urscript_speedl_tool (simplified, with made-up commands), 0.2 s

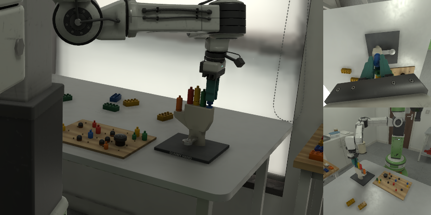R 195 463 1660, 0 100 0, -40 0 -92, 19. Base. Camera 651, 2 29 96, 100 -6 0

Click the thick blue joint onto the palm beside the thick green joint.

speedl(in_tool([-0.002, 0.004, 0.032, -0.01, 0.04, 0.65]), a=5)
rq_move(254)
set_base([0.000, 0.000, 0.00])
